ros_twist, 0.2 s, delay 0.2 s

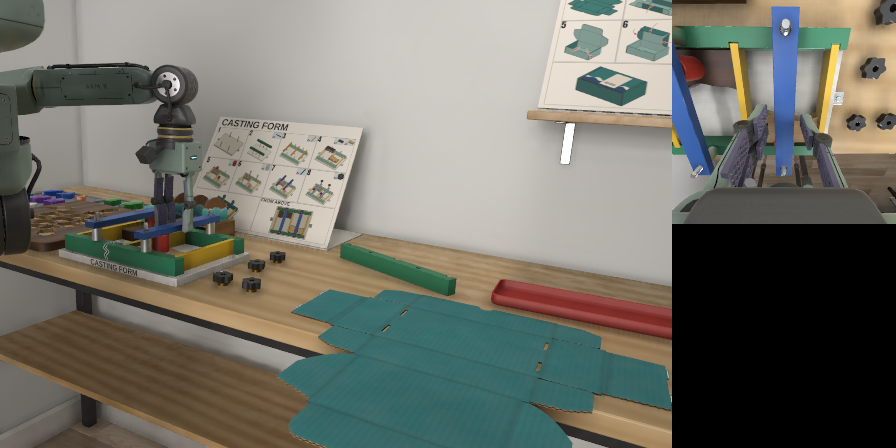R 567 -28 939, 0 0 -100, 0 -100 0, 42. Base. Camera -202 -747 1173, 87 44 -22, 46 -89 6

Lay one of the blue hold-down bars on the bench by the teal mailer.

twist: {linear: {x: -0.001, y: -0.002, z: 0.002}, angular: {x: 0.00, y: 0.00, z: 0.00}}
gripper: {position: 0.002}
cmd_vel: {linear: {x: 0.000, y: 0.000}, angular: {z: 0.00}}
